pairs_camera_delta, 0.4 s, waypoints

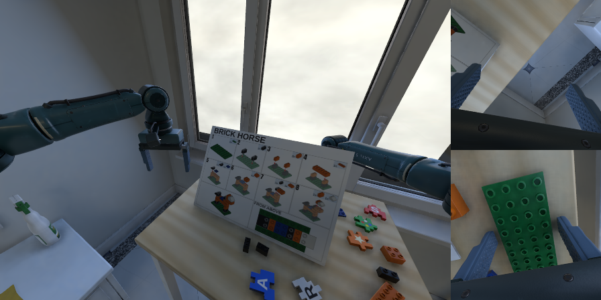R 372 164 612, 0 88 48, 48 -42 77, 78. L -180 54 476, 0 88 48, -100 -2 4, 110. Base. Camera 448, 0 -88 -48

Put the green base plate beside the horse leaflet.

R: position x=+0 y=+0 z=+0 grip=-45 | base forward=+0 left=-1 turn_left=+0.0
